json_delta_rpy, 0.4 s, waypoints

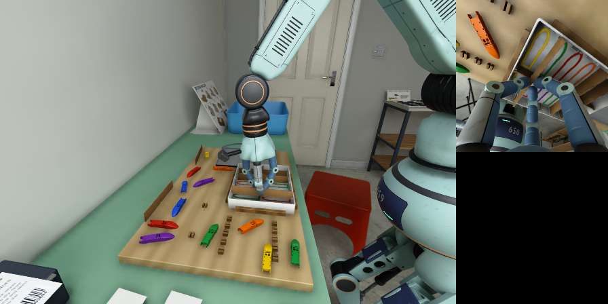R 408 91 872, -13 -1 -99, 5 -100 0, 7, tips 0 -13 146, 9 6 146, -9 7 146. Base. Camera 378 592 1181, 21 -90 -39, -97 -22 -2

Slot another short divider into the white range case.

{"arm": {"position": {"x": -1.0, "y": 3.0, "z": 20.4}, "rotation": {"roll": 2.3, "pitch": -2.8, "yaw": -0.1}, "grip": 0.07, "thumb": {"thumb_x": 0.0, "thumb_y": -0.3, "thumb_z": 1.0}, "index": {"index_x": 3.2, "index_y": 0.9, "index_z": 0.9}, "middle": {"middle_x": -3.0, "middle_y": 0.0, "middle_z": 0.0}}, "base": {"forward": 0.0, "left": -0.1, "turn_left": 0.0}}
